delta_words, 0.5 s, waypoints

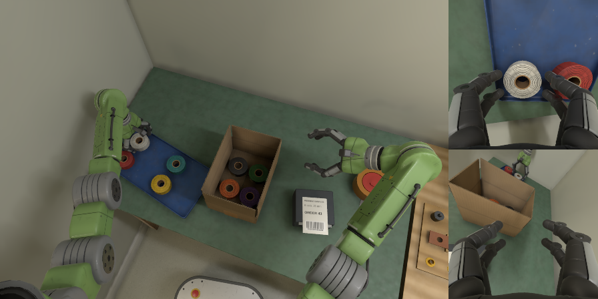R 202 788 360, -73 56 39, 15 -43 89, 66, tips 19 -41 147, 18 41 147, -18 41 147, -18 -41 146. L -396 1005 528, 1 100 0, -56 0 -83, 70, tips 19 43 146, 18 -43 146, -18 -43 146, -18 43 146. Base. Camera 1901, -6 90 43, 100 6 0

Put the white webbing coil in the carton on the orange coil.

R right 0 tipaway 0 open 1t500500500i500500500m500500500r500500500 L down 10 tipaway 0 open 1t500500500i500500500m500499500r500501500 B500500500
